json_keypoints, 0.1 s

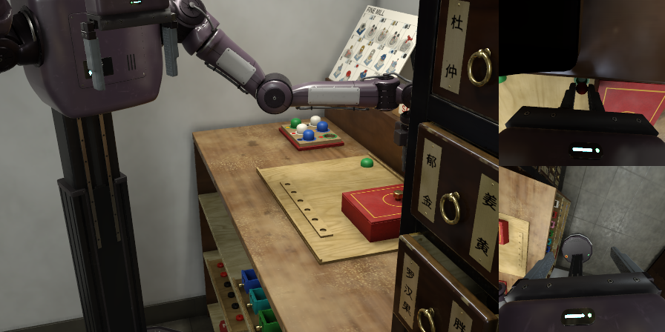R 523 -125 1341, 0 0 -100, 0 -100 0, 110. L 476 652 943, 0 0 -100, 91 -41 0, 23. Base. Camera 1257 -474 1521, -73 56 -39, 61 79 -4
{"right": {"points": [523.0, -125.0, 1461.4, 522.8, -60.2, 1341.3, 522.8, -190.2, 1341.5]}, "left": {"points": [476.5, 651.4, 1062.5, 495.7, 643.1, 942.4, 456.7, 660.7, 942.6]}, "base": [0.0, 0.0, 0.000]}

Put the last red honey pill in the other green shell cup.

{"right": {"points": [523.1, -125.1, 1461.4, 522.8, -60.3, 1341.3, 522.8, -190.3, 1341.6]}, "left": {"points": [475.1, 652.7, 1056.0, 493.7, 644.2, 936.1, 457.2, 660.7, 935.9]}, "base": [0.1, 0.0, 0.000]}
